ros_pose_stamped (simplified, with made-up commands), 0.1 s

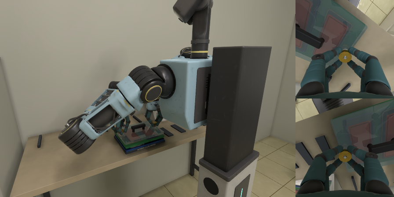R 325 4 884, 0 0 -100, 38 93 0, 8, tips 19 -11 132, 19 14 131, -19 14 131, -19 -14 131. L 352 201 885, 0 0 -100, -40 92 0, 14, tips 18 16 131, 19 -14 131, -19 -14 131, -19 14 131. Base. Camera -348 529 1267, 78 -56 -27, -59 -81 -1
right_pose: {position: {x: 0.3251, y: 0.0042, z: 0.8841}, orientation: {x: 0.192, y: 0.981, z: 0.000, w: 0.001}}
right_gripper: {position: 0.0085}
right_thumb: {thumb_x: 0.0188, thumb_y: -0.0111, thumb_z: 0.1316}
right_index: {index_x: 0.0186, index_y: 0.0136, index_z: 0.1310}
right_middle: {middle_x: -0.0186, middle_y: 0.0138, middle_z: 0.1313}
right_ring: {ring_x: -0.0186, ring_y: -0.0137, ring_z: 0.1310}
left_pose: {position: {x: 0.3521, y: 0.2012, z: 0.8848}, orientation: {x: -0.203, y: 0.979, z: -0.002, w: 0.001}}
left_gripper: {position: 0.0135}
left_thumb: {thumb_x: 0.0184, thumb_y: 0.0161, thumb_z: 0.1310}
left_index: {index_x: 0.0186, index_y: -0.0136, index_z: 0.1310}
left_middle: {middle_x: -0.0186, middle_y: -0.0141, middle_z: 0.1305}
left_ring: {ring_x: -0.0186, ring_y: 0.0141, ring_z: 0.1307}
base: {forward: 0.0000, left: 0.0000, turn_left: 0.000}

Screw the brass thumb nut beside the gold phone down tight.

right_pose: {position: {x: 0.3253, y: 0.0040, z: 0.8837}, orientation: {x: 0.140, y: 0.990, z: -0.001, w: 0.001}}
right_gripper: {position: 0.0044}
right_thumb: {thumb_x: 0.0187, thumb_y: -0.0117, thumb_z: 0.1315}
right_index: {index_x: 0.0186, index_y: 0.0086, index_z: 0.1310}
right_middle: {middle_x: -0.0186, middle_y: 0.0148, middle_z: 0.1313}
right_ring: {ring_x: -0.0186, ring_y: -0.0087, ring_z: 0.1310}
left_pose: {position: {x: 0.3508, y: 0.2021, z: 0.8833}, orientation: {x: -0.241, y: 0.970, z: -0.002, w: 0.001}}
left_gripper: {position: 0.0134}
left_thumb: {thumb_x: 0.0184, thumb_y: 0.0169, thumb_z: 0.1305}
left_index: {index_x: 0.0186, index_y: -0.0146, index_z: 0.1311}
left_middle: {middle_x: -0.0186, middle_y: -0.0101, middle_z: 0.1305}
left_ring: {ring_x: -0.0186, ring_y: 0.0101, ring_z: 0.1307}
base: {forward: 0.0000, left: 0.0002, turn_left: 0.000}
